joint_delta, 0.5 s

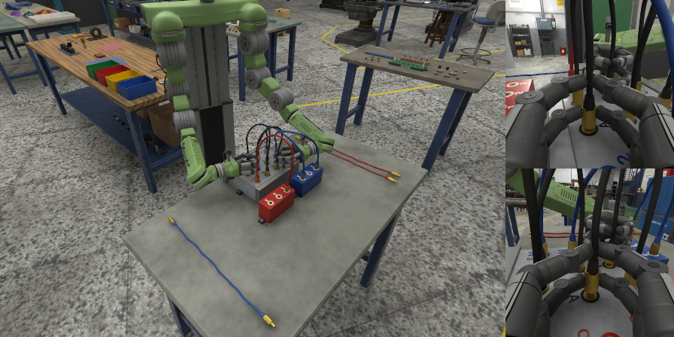R joints 10 -7 51 36 128 -122 26, 494 -16 124, 1 100 -4, 100 -1 10, 1, tips 19 -3 143, 18 14 147, -18 15 146, -18 -11 145. L joints 16 10 46 15 134 -132 28, 531 72 125, 1 -100 1, -100 -1 -3, 3, tips 19 9 146, 18 -10 146, -18 -13 146, -18 13 145. Torso joints 760. Base. Camera 1385 -497 852, -71 37 -60, 47 88 -1

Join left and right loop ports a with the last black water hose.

R499496509503498499513499t499539467i500441441m500445447r500553449 L499509488497494503494497t499455462i500556440m500555446r500446446 T499 B500500500
